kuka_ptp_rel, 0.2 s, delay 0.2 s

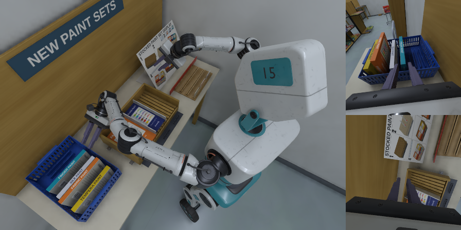R joints 113 10 -91 72 -93 74 -46, 614 40 328, 53 22 -82, -76 -31 -57, 22. L joints 94 32 -118 49 65 -106 -56, 536 539 145, -29 77 -57, 94 35 0, 34. Torso joints 394. Base. Camera 10 469 1057, 38 -36 -85, -62 -78 5

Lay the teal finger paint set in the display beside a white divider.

R: PTP_REL {A1 -0.21, A2 0.22, A3 -0.14, A4 0.39, A5 -0.18, A6 -0.25, A7 0.21}
L: PTP_REL {A1 -1.03, A2 1.15, A3 -1.91, A4 0.13, A5 0.76, A6 2.66, A7 0.76}
SET_torso({t1 2.5})
